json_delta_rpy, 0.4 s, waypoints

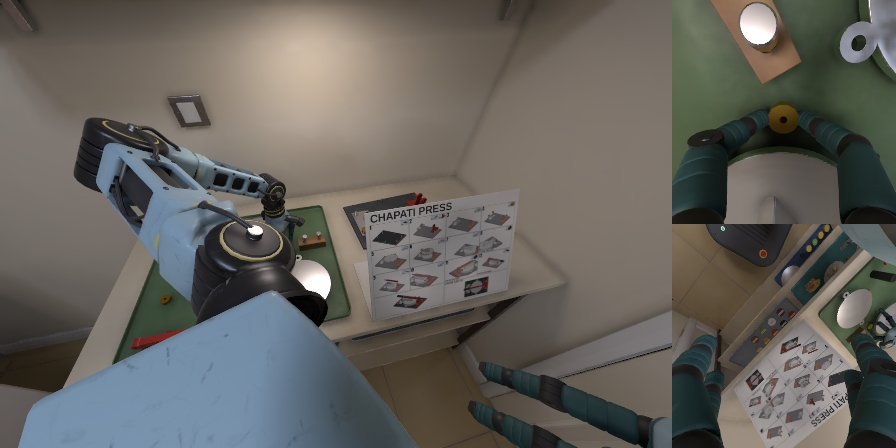R 264 -25 1157, 1 39 -92, -48 81 34, 112, tips 19 -66 131, 19 66 131, -19 66 131, -19 -66 131. L 181 590 848, 0 0 -100, -73 -68 0, 21, tips 18 18 134, 19 -20 133, -19 -78 125, -19 78 126. Base. Head 60 46. Camera 92 72 1437, 35 60 -72, 87 -50 0

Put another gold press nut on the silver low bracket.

{"right": {"position": {"x": -0.3, "y": -0.5, "z": -0.1}, "thumb": {"thumb_x": 0.0, "thumb_y": 0.1, "thumb_z": 0.1}, "index": {"index_x": 0.0, "index_y": -0.2, "index_z": 0.1}, "middle": {"middle_x": 0.0, "middle_y": -0.2, "middle_z": 0.1}, "ring": {"ring_x": 0.0, "ring_y": 0.2, "ring_z": 0.1}}, "left": {"position": {"x": 0.5, "y": -0.2, "z": 42.5}, "grip": 0.06, "thumb": {"thumb_x": -1.0, "thumb_y": -6.4, "thumb_z": -0.9}, "index": {"index_x": 0.0, "index_y": 6.0, "index_z": -1.4}, "middle": {"middle_x": 0.0, "middle_y": -0.3, "middle_z": 0.3}, "ring": {"ring_x": 0.0, "ring_y": -0.7, "ring_z": 0.4}}, "base": {"forward": 0.0, "left": -0.1, "turn_left": 0.0}}
